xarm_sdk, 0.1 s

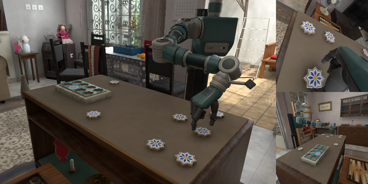R 651 -220 873, -1 -1 -100, 39 -92 0, 45, tips 15 6 124, 15 88 125, 7 44 74, -10 41 66, -21 39 60. Base. Camera 1310 -495 1229, -94 5 -33, 5 100 3
arm.set_servo_cartesian([651.3, -220.3, 873.3, 179.9, 0.4, 22.9])
arm.set_gripper_position(399)
arm.move_thumb(15.1, 5.6, 124.5)
arm.move_index(15.2, 87.5, 125.5)
arm.move_middle(6.6, 43.7, 74.1)
arm.move_ring(-9.6, 40.5, 65.8)
arm.move_little(-20.9, 38.8, 59.7)
base.move(0.0, 0.0, 0.0)

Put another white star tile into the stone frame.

arm.set_servo_cartesian([651.9, -219.4, 869.4, 179.9, 0.2, 23.0])
arm.move_thumb(15.4, 6.2, 124.5)
arm.move_index(15.4, 87.3, 125.4)
arm.move_middle(6.6, 43.7, 74.2)
arm.move_little(-20.7, 38.8, 59.7)
base.move(-0.1, -0.2, 0.0)
